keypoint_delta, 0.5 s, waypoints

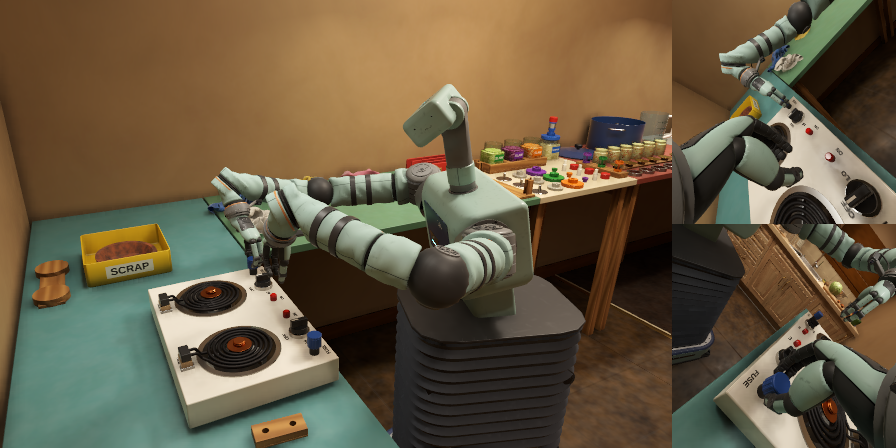R -204 564 1150, 0 100 0, 53 0 -85, 25, tips 12 19 104, 20 56 106, 6 57 105. L -115 481 919, 0 100 0, 49 0 -87, 22, tips 13 -22 104, 17 -57 106, 3 -57 106. Base. Camera 663, 0 37 93, 100 -1 0

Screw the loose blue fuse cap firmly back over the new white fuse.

R500500501532500487470500516t504533487i497482493m499485494 L500500500502500497498500505t500500500i500500500m500499500 B500500500
